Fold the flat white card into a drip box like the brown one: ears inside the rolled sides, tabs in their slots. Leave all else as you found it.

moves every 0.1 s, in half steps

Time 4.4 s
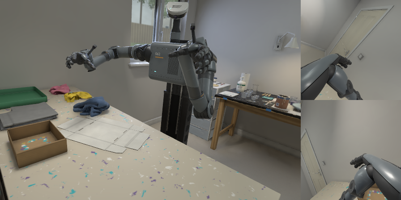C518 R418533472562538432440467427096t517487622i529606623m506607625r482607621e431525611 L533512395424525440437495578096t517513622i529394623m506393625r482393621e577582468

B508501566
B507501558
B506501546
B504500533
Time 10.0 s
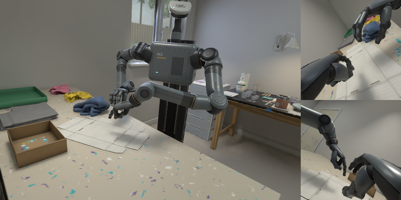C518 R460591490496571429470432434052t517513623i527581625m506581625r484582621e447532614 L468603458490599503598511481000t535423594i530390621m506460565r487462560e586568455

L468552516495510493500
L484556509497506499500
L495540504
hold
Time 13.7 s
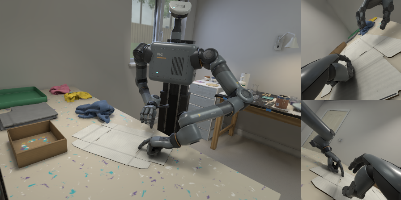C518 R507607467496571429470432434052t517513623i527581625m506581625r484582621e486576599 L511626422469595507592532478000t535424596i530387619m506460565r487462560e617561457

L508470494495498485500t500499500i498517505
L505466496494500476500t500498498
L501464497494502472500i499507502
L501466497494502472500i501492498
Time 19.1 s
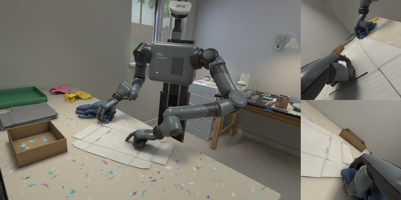C518 R440618496488599489425484436048t517517623i527581625m506582624r484583621e482571605 L494626437469595508592532478000t535423594i530389620m506460565r487462560e609565457

Rt499494500i500499500m500499500r500498500 Li499512504
Rt500497500i500498500
R500504500t500502500i500495500m500495500r500495500
Rt500504500i500499500m500499500r500494500
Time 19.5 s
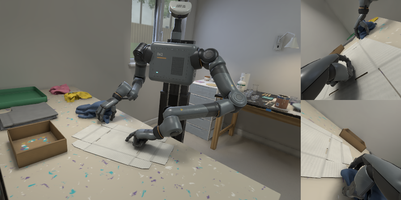C518 R440618496488599489425484436051t517513623i527580625m506581624r484581621e482571605 L494626437469595507592532478000t535423594i530389620m506460565r487462560e609565457

R499504498t501514499i500494499m500498500 Li499513504
Rt501523496i499490498m500496499r500496500
Rt502525495i499487498m500493499r500497500
R499502498t502521495i499487498m500491499r500495500
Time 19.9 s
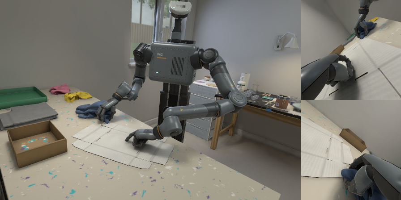C518 R440618496488599490425484436024t518533621i526570623m506576624r485576621e482571605 L494626437469595508592532478000t535423594i530390620m506460565r487462560e609565457

Rt501508498i499493499r501493500
Rt500500501i500497500m500495500r501492500
Rt499495503i500500501r501493500 Li499513505
R499502498t499495503
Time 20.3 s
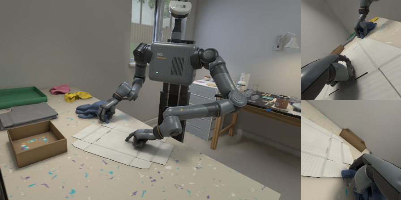C518 R440618496488599489425484436012t518538620i525565623m506569623r486568621e482571605 L494626437469595507592532478000t535423594i530389620m506460565r487462560e609565457

Rt499495502m500499501r500496500
Rt500501500i500498500m500497500r500496500 Li499512504
hold
Rt501509497i500494499m500496499
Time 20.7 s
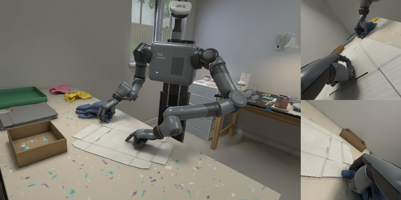C518 R441619496488599489425484436013t518536622i525564624m506567624r486564621e482571605 L494626437469595508592532478000t535423594i530390621m506460565r487462560e610565457

Rt501515495i499490498m500495499r500498499 Li499511503
Rt503523490i499486495m500492498r500498499
R499504498t503524489i499485495m500492498r500497500
Rt504523489i499484494m500492498r500496500 Li499512503
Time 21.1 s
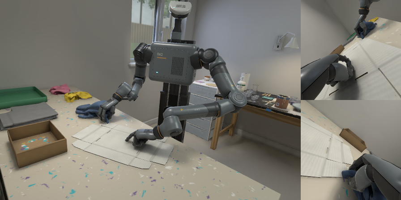C518 R440619496488599489425484436003t517542620i525561623m506562623r486563621e482571604 L494626437469595508592532478000t535423594i530389621m506460565r487462560e610565457

Rt504523488 Li499513503
Rt504524487i499483493m500492497r500496499
Rm500491497
Ri499482494 Li499513504
Rt504525487i498482493r500497500 Li499514504
hold
Ri498481493r500497500
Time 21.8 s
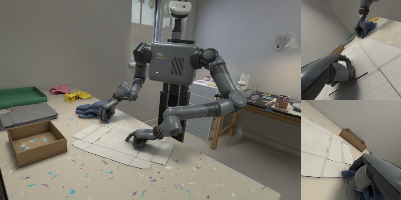C518 R440619496488599489425484436002t517542621i525561624m506561624r486559622e482571605 L494626437469595507592532478000t535423594i530390620m506460565r487462560e609565457

Rt504526487
Rr500497499
Rm500491496
R496502502t504527486i498480492m500490496r500497499
R489496509501502502500 Li499514505
R479492518499502503500
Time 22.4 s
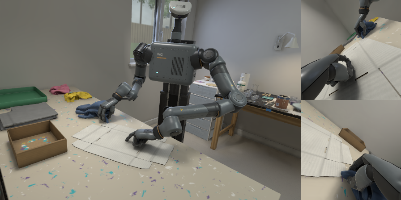C518 R439618497487599489424483437002t516542621i525560624m506561624r486558622e482571605 L494626437469595508592532478000t535423594i530390621m506460565r487462560e609565457

R475488524497502503500r500497499
R469488529496504506500
R461492536496506506500 Li499514504
R455496541496506506500 L503514497
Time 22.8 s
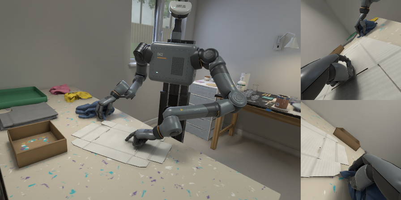C518 R434616502485598487423480439001t516543621i525560624m506561625r487557621e484566610 L494626437469595508592532478000t535423594i530388620m506460565r487462560e609565457

R451498543496506506500m500489495e507470527 Li498516504
R453502542497506508500e508472523
R457504541499506507500e514478518
R461506536498506505500e516484513 Li498517505
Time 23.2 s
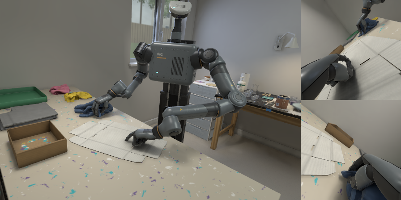C518 R424616512479597485422474443000t516543621i525559624m506561624r487556621e487561614 L493626438469595508592532478000t535423594i530389620m506460565r487462560e609565457

R472510525497504503500
R479510516 L508514494
R488508507
hold
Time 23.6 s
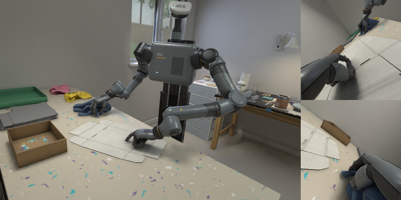C518 R420618515478596484421473444000t516543621i525559624m506561624r487556621e488559615 L493626437469595508592532478000t535423594i530390620m506460565r487462560e609565457

Rr500498500 Li498516504
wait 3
Rt504522489i499483493m500490496
Rt504517493i499486495m500492497
Rt503515494i499487495m500493497
Rt502507497i499492497m500495498r500501499 Li499514504
Rt501494501i500500499m500500499r499506500 L509516496
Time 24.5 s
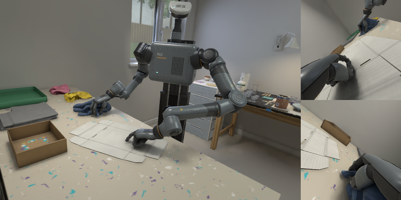C518 R420618515478596484421473444001t516543621i525560624m506561625r487556621e488559615 L493626437469595508592532478000t535423594i529391621m506460565r487462560e609565457

Rt501488502i500503500m500502500r499507500 L515516489
R499500498t501487502i500505500m500503500r499507500 L524516479
Rt500486502i501507501m500505501r499505500 L537514469
Rt499488501i500505500m500504500r500504500 L546514460
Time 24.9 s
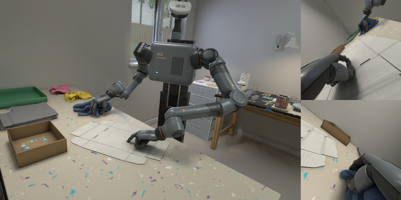C518 R420618515478596484421473444017t518531623i525564624m506564624r486564621e488559615 L497626434469595507592532478000t535423594i530390620m506460565r487462560e611564457

Rt499488501i500504500m500505500r500504500 L552516454e517482493
Rt499490501i500503500m500504500r500504500 L556516452
R499500498t499490500i500504500m500505500r500505500 L557516451
R499502498500500500500t499490500i500504500m500504500r500505500 L556516452
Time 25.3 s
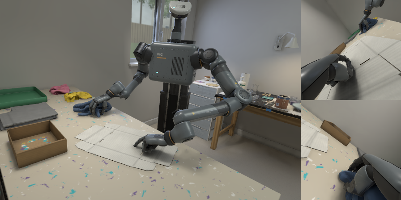C518 R420617515478596484421473444030t517523624i525569624m506569625r486568621e488559615 L505626426469595508592532478000t535423594i530390620m506460565r487462560e615561456

R500502500t499489500i500505500m500504500r500505500 L557514449
R503496497498500501500t499490500i500504500m500504500r500504500 L555514450
R510478489497496503500t499490500i500504500m500504500r500504500 L554516453
R516462482496492506500t499492499i500504500m500505500r500504500 L549516457
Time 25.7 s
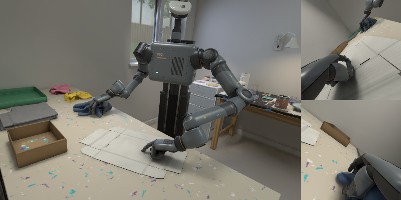C518 R421615515477596483422471444047t516511623i526574624m506575625r485575621e489559616 L516626416469595508592532478000t535423594i530389620m506460565r487462560e617560457

R519454479494490507500t500501500 L541514465
R528456468492488506500t501505500i500503500m500503500r500503500 L529508477i498517505
R547468452487482506500 L518492486
R562478436481476506500i500502500m500501500r500502500e518512490 L507478497498500490500
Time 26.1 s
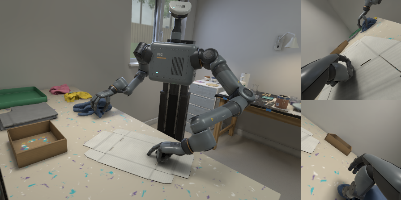C518 R428606507475593474430464439049t517513623i526578624m506579625r485578621e491558616 L522625411469595508592532478000t535423594i529394622m506460565r487462560e618559456

R570486430478472505500 L495472509496500486500i499513503
R574490429477472503500m500501500 L485472520495500485500i499508502e511468484
R573492427477472501500 L476472526495500483500i500497500
R571492428477472501500t500499500i500501500m500501500r500501500 L473476529496498480500i501489497
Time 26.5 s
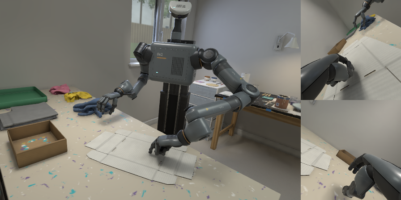C518 R443603491479587455445451433049t517514623i526579624m506580625r485579621e496563612 L519619414480598505595521477000t535423594i528406626m506460565r487462560e620553453

R571494428478470501500 L471478530495498478500i501488497
R571494428478470501500i500501500m500501500r500501500 L476482526497500482500i501491497
R571492428477472501500r500501500 L488490514i501493497
R561494439481476502500
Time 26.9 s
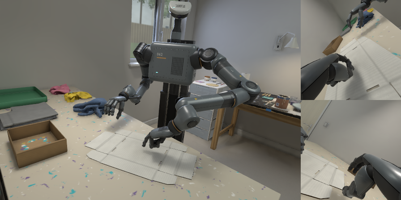C518 R459602474488578438460439431051t517513623i527580624m506580625r484580621e501570604 L515615419492600502597509477000t535423594i529393622m506460565r487462560e618550450

R536496467490486502500e497516482 L502500499
Re486506497 L502500499
R498502501e484502503 Li500499500
Re482500503
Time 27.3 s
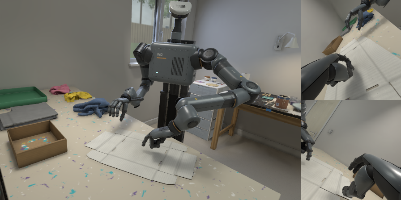C518 R463601470491575434465436432051t517513623i527580624m506581625r484581621e499573602 L515615419491600502597509477000t535423594i530390620m506460565r487462560e618550450

R500500500e482498503
Re478498505
R511502495497498499500i500501500e443498509
R532502484494492501500e402500505
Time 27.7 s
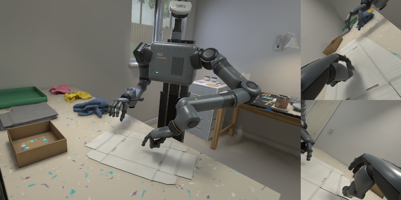C518 R464601469492575434465436432051t517513623i527580624m506581625r484581621e492572603 L516615419491600502597509477000t535423594i530390620m506460565r487462560e618550450

R550502474491488500500e405504491
R563502475493490499500
R576508485496494500500
R585512496
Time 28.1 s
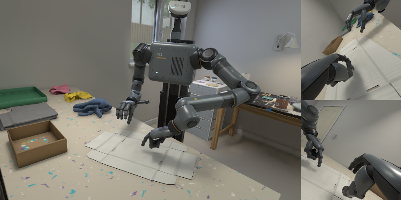C518 R477602464496571430470432433051t517513623i527581624m506581625r484581621e480574601 L515615419491600502597509477000t535423594i530390620m506460565r487462560e618550450

R586514502
R582514504
R582514504e530506494
R584516503e532508493
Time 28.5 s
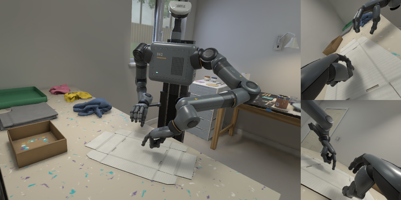C518 R496605464496571430470432433051t517513623i527581624m506581625r484581621e486575600 L515615419491600502597509477000t535423594i530390620m506460565r487462560e618550450

R584516503e533508490
R564512503e525506492
R531504502e511502495
Re502500499
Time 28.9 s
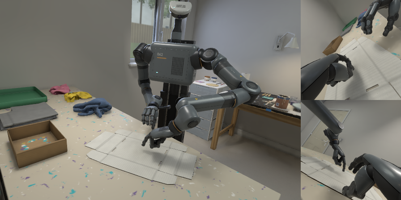C518 R509608464496571430470432433051t517513623i527581624m506581625r484581621e492577598 L516615419491600502597509477000t535423594i530390620m506460565r487462560e618550450

hold
hold
hold
R509520492 L509518496
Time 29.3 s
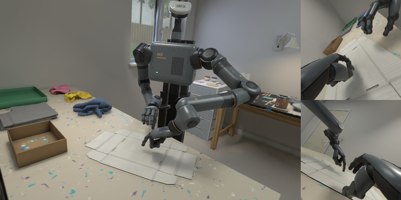C518 R509608464496571430470432433051t517513623i527581624m506581625r484581621e492577598 L516615419491600502597509477000t535423594i530390620m506460565r487462560e618550450

R516538482e495520474 L515534494
R512540477e495520469 L512540493
R506532478e495516474 L507534495
R498520479e499514478 L504532498
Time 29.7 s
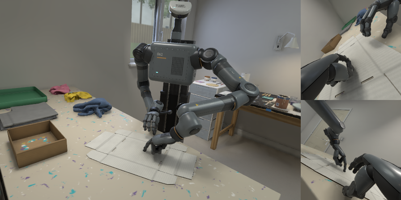C518 R511615460496571429470432433049t517515623i527581624m506581625r484581621e490581592 L518622418491600502597510477000t535423594i530389620m506460565r487462560e618552452

R492510477t500497501e503512481 L503534501
R488508472 L501534502
R487506471t499494501 L498530501
R489508481500500500500t499492500
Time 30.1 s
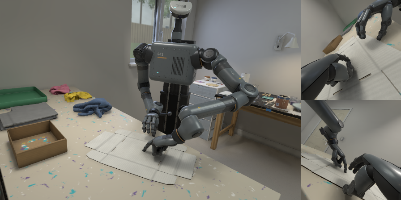C518 R510615456496571430471432433048t518516623i527581624m506581625r484581621e491582588 L518624417487599503597514478000t535423594i530383617m506460565r487462560e618554453

hold
Rt498493500 Li499507503
Li499508504
Rt497493501 Li499509504
Rt497492501 Li499509504
Li499511505
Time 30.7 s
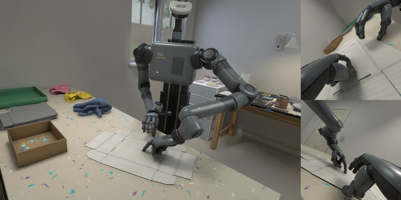C518 R510615456496571429470432433050t518514624i527581624m506581625r484581621e492583588 L518624417486599503596514478000t535423594i530385618m506460565r487462560e618554453

R492512486t497492500 Li499512505
R490512482t497491500 Li499513505
R491514484t497492500 Li499514505
Li498515505
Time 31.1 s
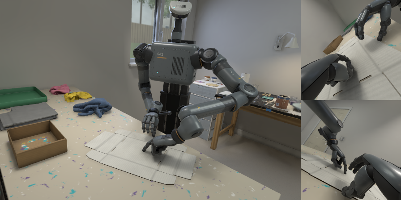C518 R510614455497571430470432433053t518511624i527581624m506581625r484581621e493583588 L517623418486599503596514478000t535423594i530387619m506460565r487462560e618554453

L503528501i498515505
Rt496495500 Li498516505
hold
Li498517506
L504530500
R489508485e477508488 L507536506i498517506
R488502483t496496500e477508486 L509540511
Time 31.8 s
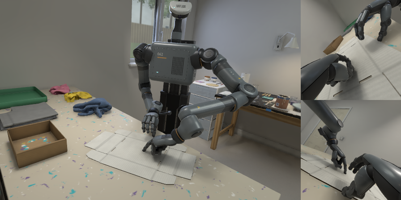C518 R510614455497571430470433433054t517510624i527581624m506581625r484581621e493583588 L517623418485599502596515478000t535423594i530388620m506460565r487462560e618554453

R488502483 L507542512i498518505
Rt496500500
R491502489t496503500 Li498520506
R491498489t496505500e481506491 Li498519506
